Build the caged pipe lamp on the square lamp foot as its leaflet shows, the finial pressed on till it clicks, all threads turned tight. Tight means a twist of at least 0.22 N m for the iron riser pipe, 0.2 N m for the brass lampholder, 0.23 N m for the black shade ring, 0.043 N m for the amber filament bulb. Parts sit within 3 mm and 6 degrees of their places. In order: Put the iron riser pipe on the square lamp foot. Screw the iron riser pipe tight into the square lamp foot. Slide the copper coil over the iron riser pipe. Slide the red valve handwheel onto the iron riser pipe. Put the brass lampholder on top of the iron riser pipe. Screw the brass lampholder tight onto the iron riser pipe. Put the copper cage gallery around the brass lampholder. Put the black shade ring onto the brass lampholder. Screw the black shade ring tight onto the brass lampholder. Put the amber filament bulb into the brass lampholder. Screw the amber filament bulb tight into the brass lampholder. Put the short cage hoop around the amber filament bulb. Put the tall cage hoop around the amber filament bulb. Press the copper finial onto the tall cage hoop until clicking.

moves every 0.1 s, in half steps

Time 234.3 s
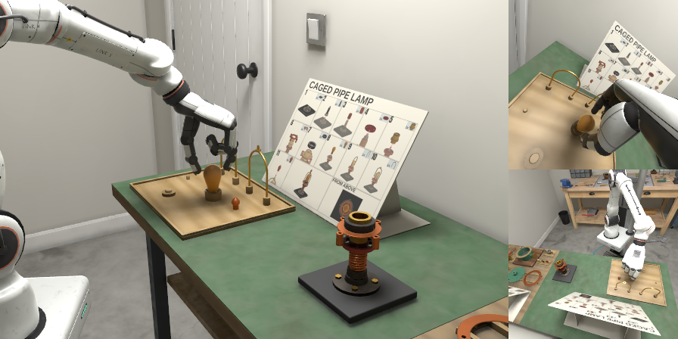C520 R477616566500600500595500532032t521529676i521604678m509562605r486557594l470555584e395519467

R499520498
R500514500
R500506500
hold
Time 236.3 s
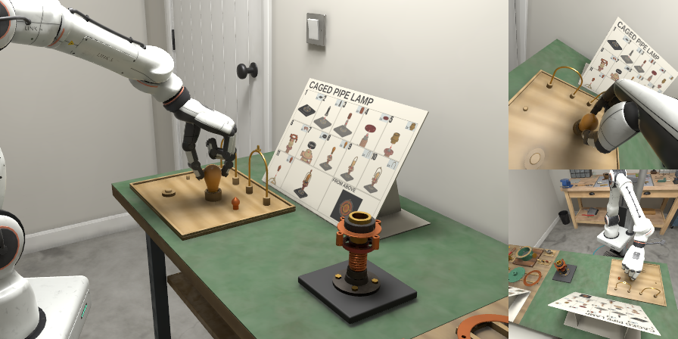C520 R477619566500600500595500532022t521536676i522597678m509562598r486557587l470557578e395519468

Ri501491498m500500496r500501496l500501497
hold
R499492498m500500496r500501496l500501497
R499478498m500501496r500501496l500501497
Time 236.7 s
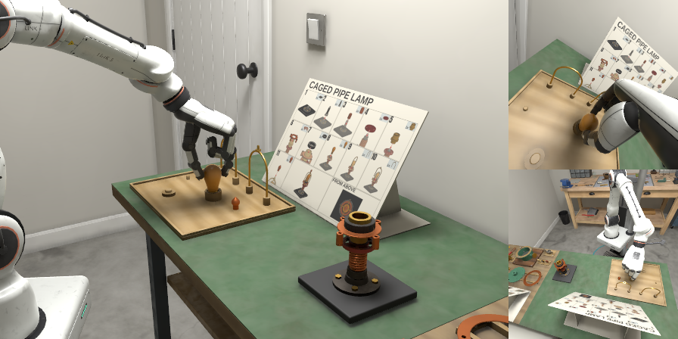C520 R477619566500600500595500532022t521536676i522597678m509562593r486558583l470558575e395519468

R499460496
R504446492m500502498r499502498l500501498
R516436477500506500500
R530428452500512500500
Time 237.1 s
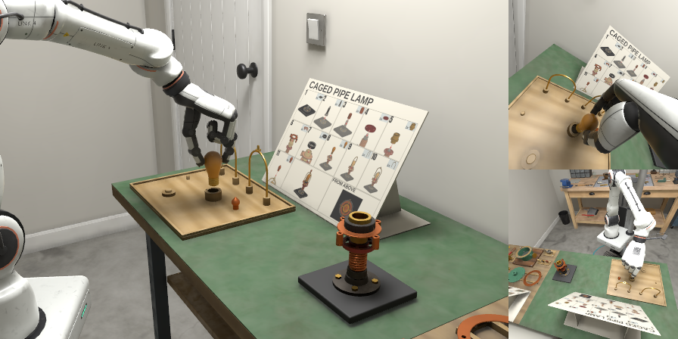C520 R479608564500600500595500530023t521536676i522597678m509564590r486560580l469560572e393519464

R542432435500514500500
R552442423498516501500
R555452418498518501500
R559456413498520501500
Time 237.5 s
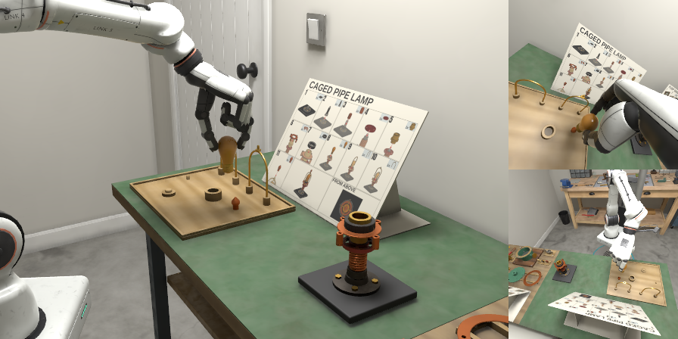C520 R489595548500600501598500519023t521536676i522597678m509564590r486560580l469560572e390518458

R561460412497522499500
R559464413499522498500
R558468412499520498500
R561468409497520499500
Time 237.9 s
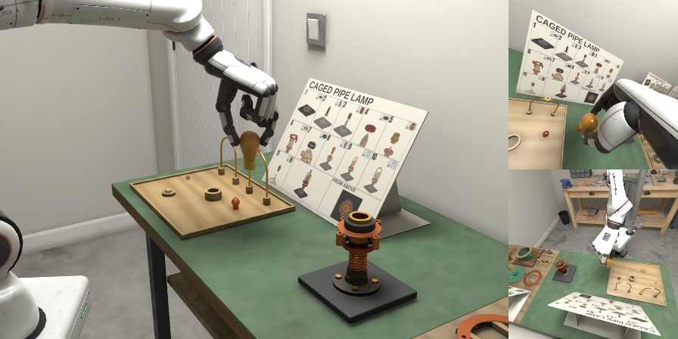C520 R502587529499600501600500503023t521536676i522597678m509564590r486560580l469560572e389518456

R561470409497522499500
R561470409497522499500
R559472413498520497500
R561474412498520497500
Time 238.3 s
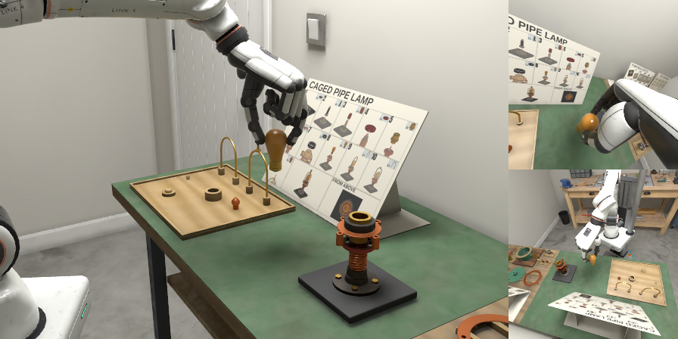C520 R516581510499600501599501488023t521536676i522597678m509564590r486560580l469560572e392518457

R561474409497522499500
R561476409497522499500
R561476409496522498500
R561478409497522499500
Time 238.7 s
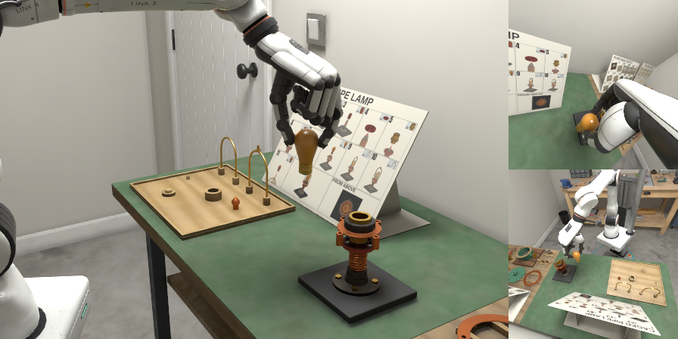C520 R527576493499600501597501474023t521536676i522597678m509564590r486560580l469560572e398519459

R565480407499522498500
R563486408499520498500
R558498414499520498500
R555514421498520497500
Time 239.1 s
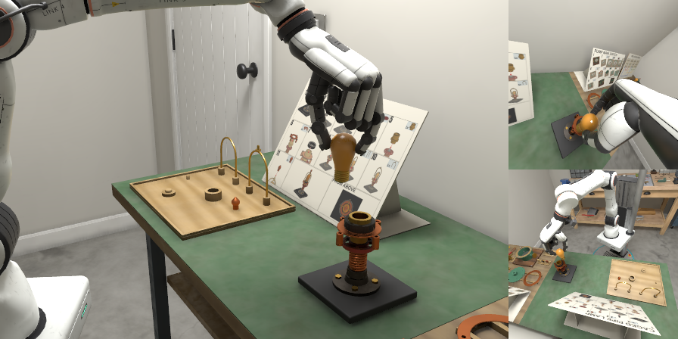C520 R542573471499600501590502457023t521536676i522597678m509564590r486560580l469560572e410521459

R538528442496514498500
R516534474
R503530493
R498518501
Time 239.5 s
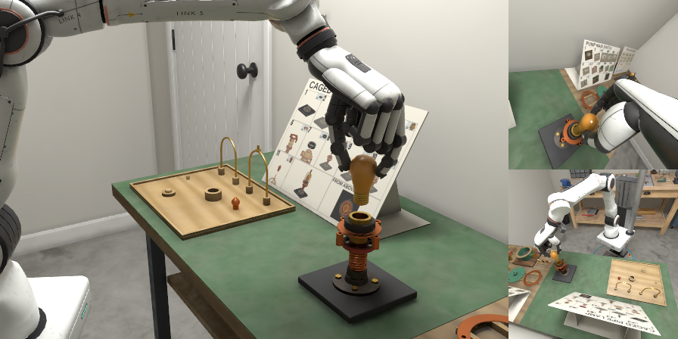C520 R548580463499600500588501452023t521536676i522597678m509564590r486560580l469560572e414522459

R497506499
hold
R497498499
Rt502509499m500500499r500501499
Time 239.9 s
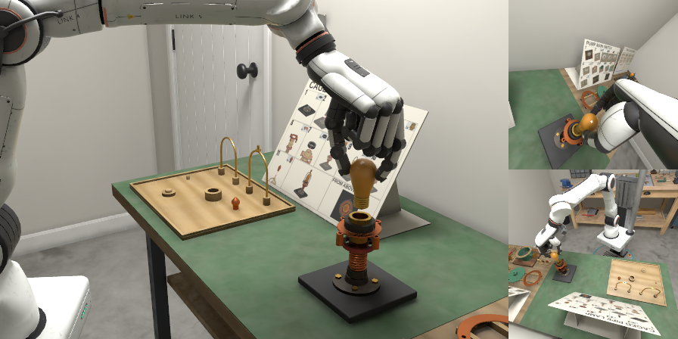C520 R548581463500600500588500452023t521536676i522597678m509564590r486560580l469560572e414522459

hold
hold
hold
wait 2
R496498501
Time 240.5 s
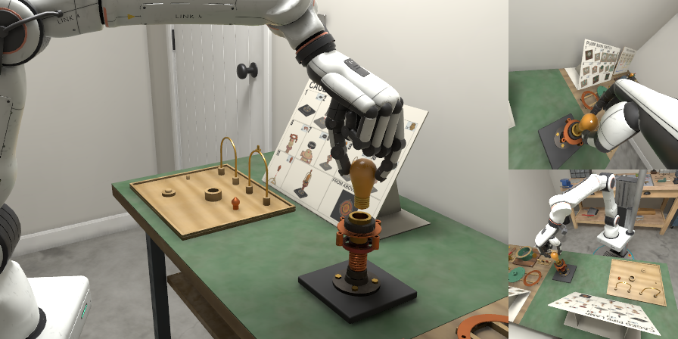C520 R548581463500600500588500452023t522536677i522597678m509564589r486561579l469560572e414522459

hold
hold
hold
R499500498
R498504497503500501500t500509498
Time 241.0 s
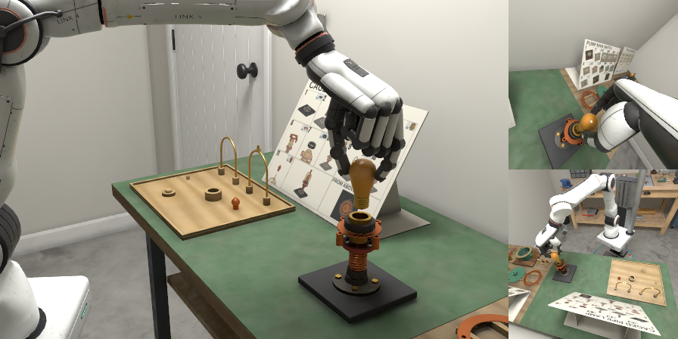C520 R548581463500600500588500452023t522536677i522597678m509564589r486561579l469560572e413522459

R497508495
R497510495
R496508498
R496506498
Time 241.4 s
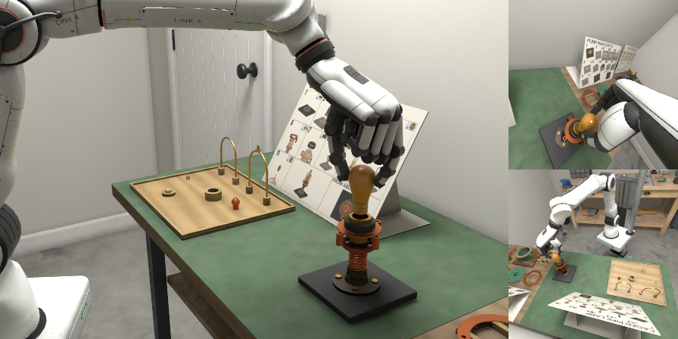C520 R547583463499600501588501452023t522536676i522597678m509564589r486561579l469560572e413522459

R499504498500500500500
R499504498
R497504499
R497504499
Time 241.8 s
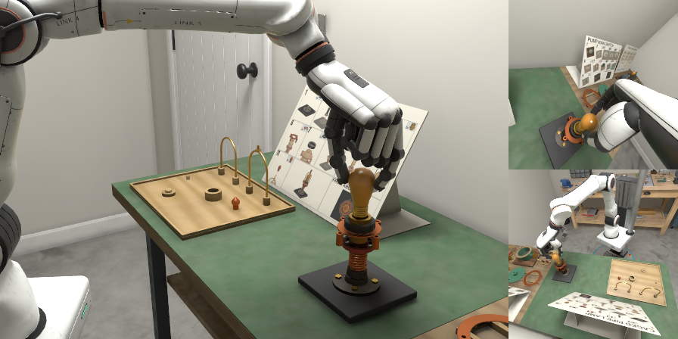C520 R547585463499600501588501452023t522536676i522597678m509564589r486561579l469560572e413522459

R497504499
R497506499
R497508499
R499510498
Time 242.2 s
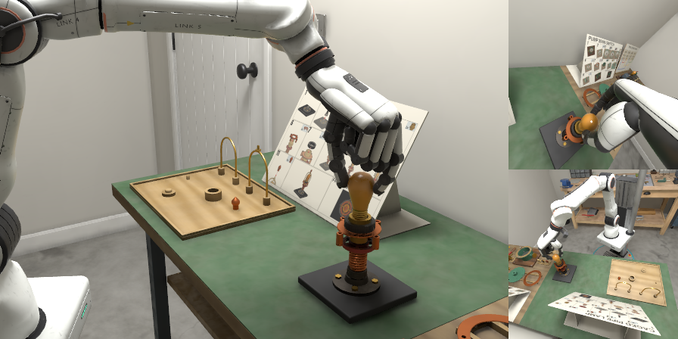C520 R547586463499600501588501452023t522536676i522597678m509564589r486561579l469560572e413522459

R499508498
R499506498
R497504499
R496504498
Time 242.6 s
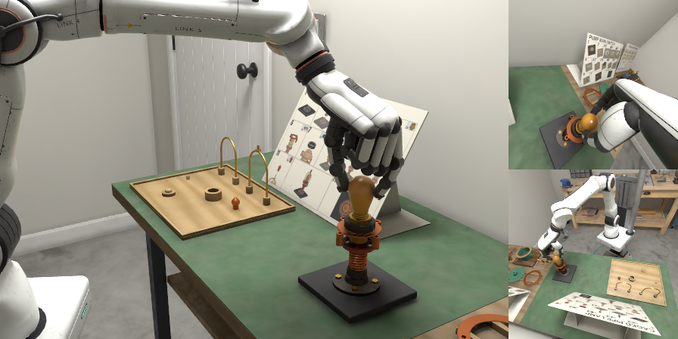C520 R547588463499600501588501452023t522536676i522597678m509564589r486561579l469560572e413522459

R497504499
R497498499
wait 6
Rt500501499i500499499m500500502r500499502l500500502
Rt500495500i500505500m500499503r500499503l500499503
Rt496496500i504504500m500499504r500499504
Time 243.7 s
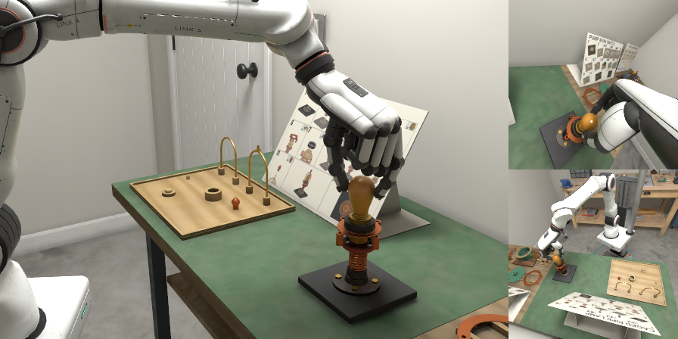C520 R547588463499600501588501452025t522535676i522599677m509564590r486560581l468560574e413522459

Rt487499500i512501500m500500504l501499502
Rt479506500i520494500m500500503r500500502l501499502
Rt478511500i521489500m500500503r500500502
Rt487512500i513489500l501500502
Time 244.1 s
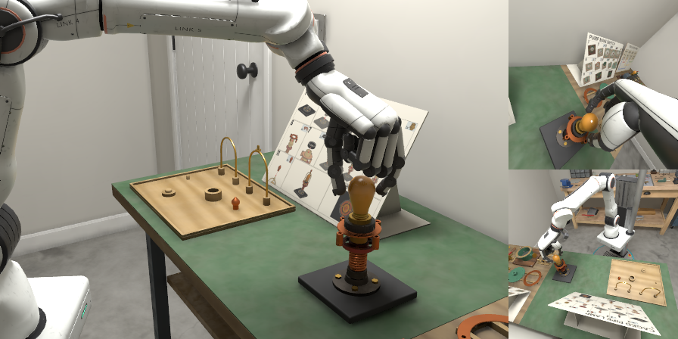C520 R547588463499600501588501452020t501538677i542595678m509563595r486559584l469558576e413522459

Rt498511500i503490499m500500502r500500502
Rt505510500i495490499
Rt507509499i493491498m500500501l500500501
Rt507504500i494493498m500500501r500499501
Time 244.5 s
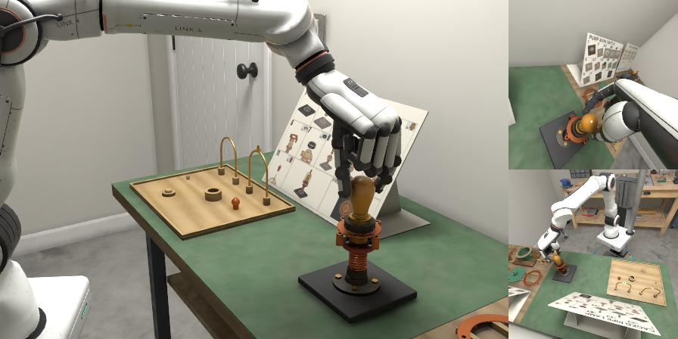C520 R547588463499600501588501452006t498548676i545587678m509563597r486559586l469558578e413522459

Rt508503500i494495498
Rt510502500i493496498
Rt512502499i491497498m500500501l501500501
Rt514502499i489496498
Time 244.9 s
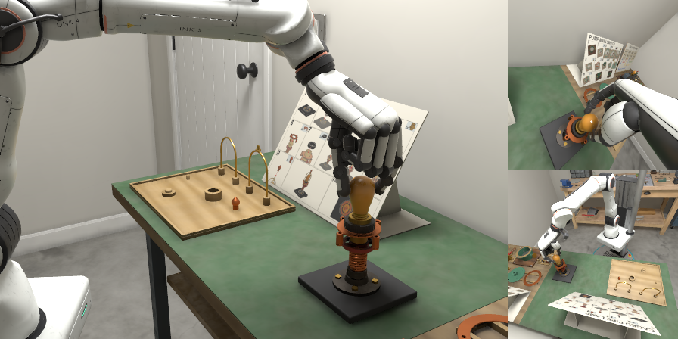C520 R547588463499600501588501452012t502544677i541591678m509563597r486559587l469558578e413522459

Rt515503499i489495498r500500501
Rt514505498i489494498
Rt513507498i491493498
Rt510508498i493492498
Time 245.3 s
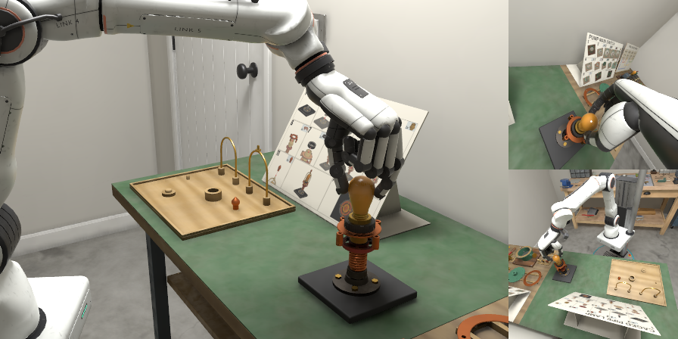C520 R547588462499600501588501452022t518537677i525597678m509563598r486559588l470558579e413522459

Rt504498500i496501500
Rt501496500i499504500
Rt499496500i502504500
Rt492498499i509502499
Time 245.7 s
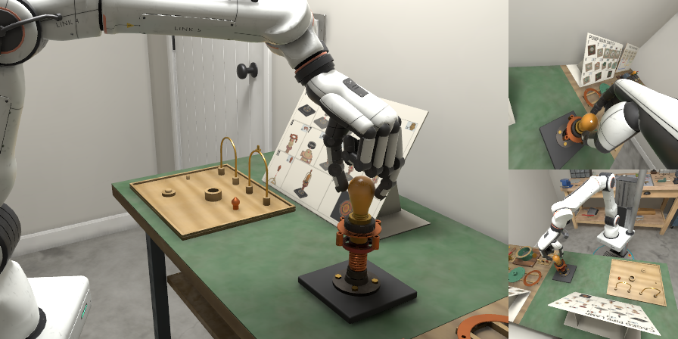C520 R547588463499600501588501452027t521533677i522600678m509563598r486559588l470558579e413522459

Rt482503500i517496500
Rt477509500i521491500
Rt482512500i516488500
Rt493512499i507490499
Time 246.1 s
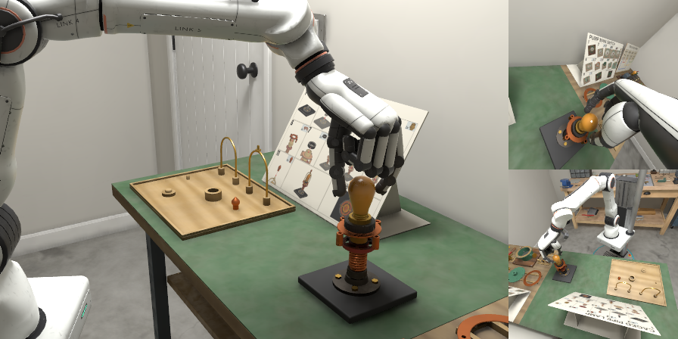C520 R547588463499600501588501452017t498540677i545593678m509563598r486559588l470558579e413522459

Rt503511500i498490499
Rt507510499i494491498
Rt508505500
Rt508503500i494494498
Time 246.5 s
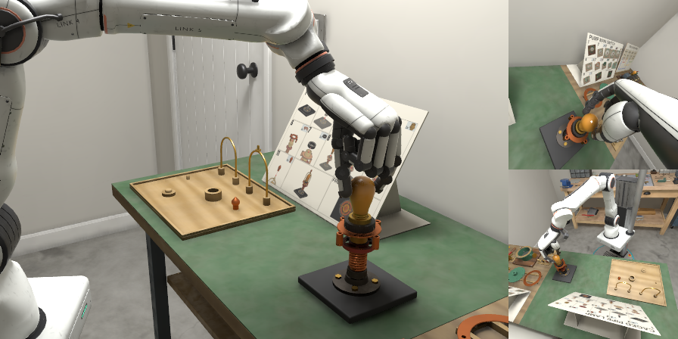C520 R547588463499600501588501452006t499548676i545587678m509563598r486559588l470558579e413522459

Rt509502500i493495498
Rt511502499i491496498
Rt513502499i490497498
Rt514503499i489496498
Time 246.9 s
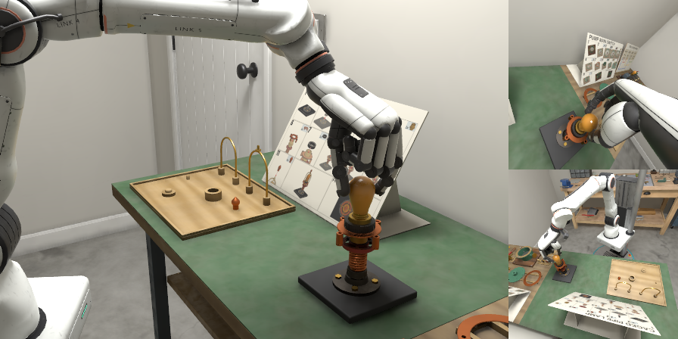C520 R547588463499600501588501452013t504542677i539592678m509563598r486559588l470558579e413522459

R497498499t515504499i489495498
Rt514506498i490493498
Rt511508498i492492498
Rt505499499i495501499
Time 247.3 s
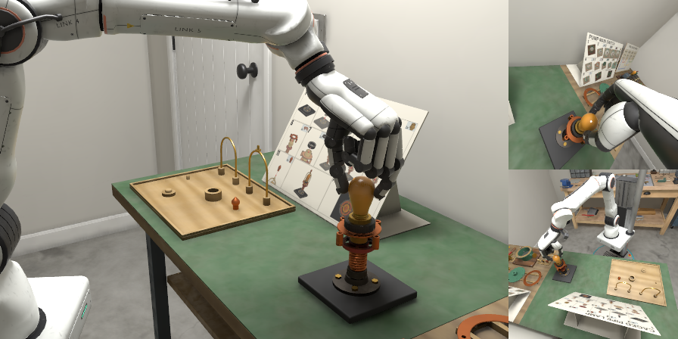C520 R547588462499600501588501452022t518536677i525596678m509563598r486559588l470558579e413522459

Rt502497500i498504500
Rt501496500i500505500
Rt495497500i505503500
Rt486501500i514498500
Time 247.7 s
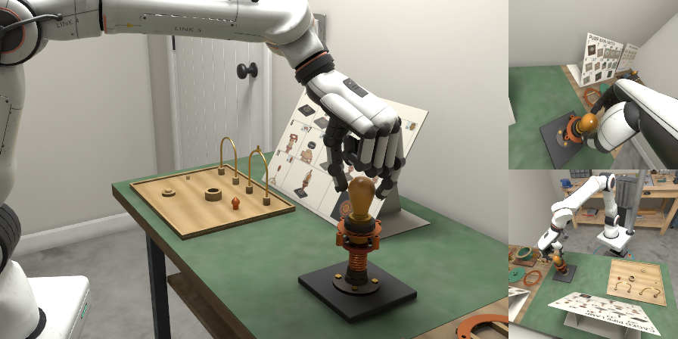C520 R547588463499600501588501452028t521533677i522601678m509563598r486559588l470558579e413522459

Rt478507500i521492500
Rt479512500i520488500
Rt489512499i511489499
Rt500511499i501490499
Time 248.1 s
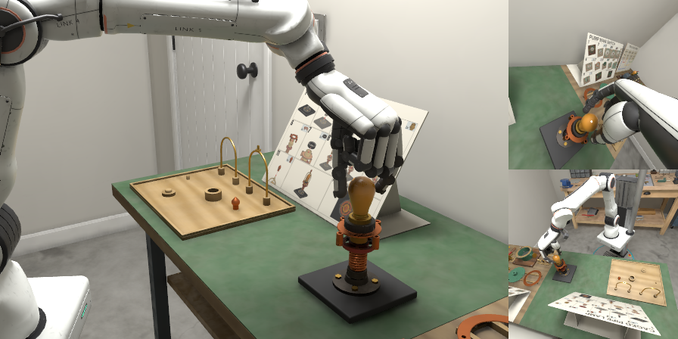C520 R547588463499600501588501452013t496542677i547590678m509563598r486559588l470558579e413522459

Rt507510499i495491498
Rt507508500i493491499
Rt508504500i494494498
Rt508503500i493495498
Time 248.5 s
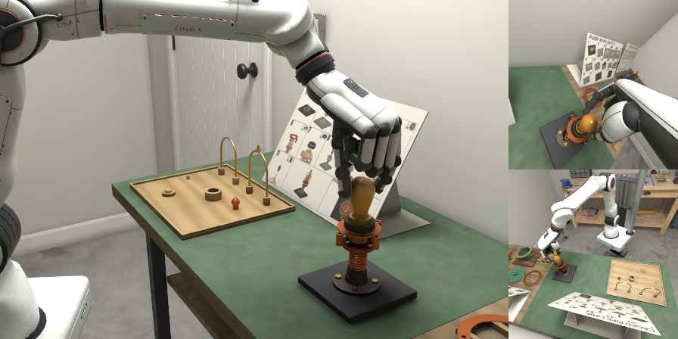C520 R547588463499600501588501452007t499547677i544587678m509563598r486559588l470558579e413522459

Rt510502500i492496498
Rt512502499i490497498
Rt514502499i489496498
Rt515504498i489495498
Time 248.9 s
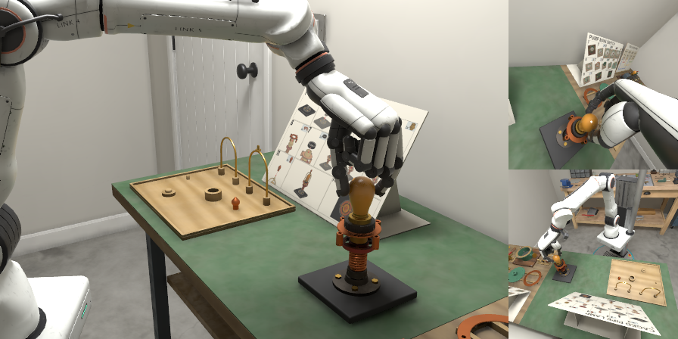C520 R547588463499600501588501452015t506541677i537593678m509563598r486559588l470558579e413522459

Rt514506498i490494498
R497498499t512508498i491493498
Rt509509498
Rt503498499i497502499
